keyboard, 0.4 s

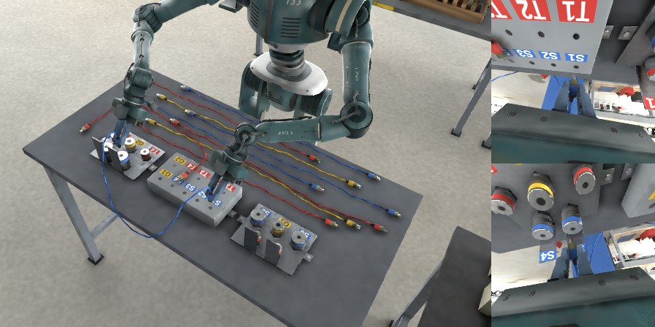R -380 947 943, -36 77 -52, 83 1 -56, 16. L -70 961 737, -46 77 -45, 70 -1 -72, 16. Base. Camera 1069, 2 74 67, 100 -3 0

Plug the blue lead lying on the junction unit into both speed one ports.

R> f2 s1 x16 L> f1 x16
